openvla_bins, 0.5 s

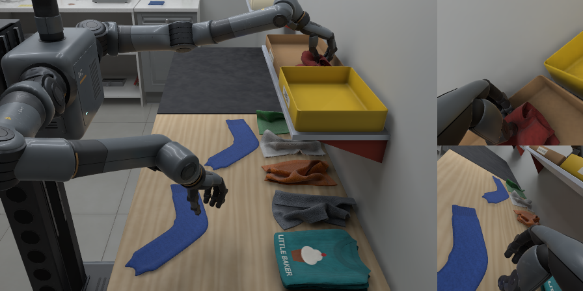R -40 156 1041, 0 86 51, 57 -42 70, 31, tips 17 23 123, 26 71 125, 6 71 124, -15 71 121. L 347 -286 1323, 18 84 50, -98 16 10, 7, tips 15 -36 123, 25 -59 125, 6 -61 125, -14 -58 121. Base. Camera 782, 0 -86 -51

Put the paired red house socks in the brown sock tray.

128 128 128 128 128 128 84 128 128 128 128 128 128 128 128 128 128 128 128 131 126 127 129 128 129 72 129 138 128 129 122 128 128 122 128 128 123 128 128 128 128
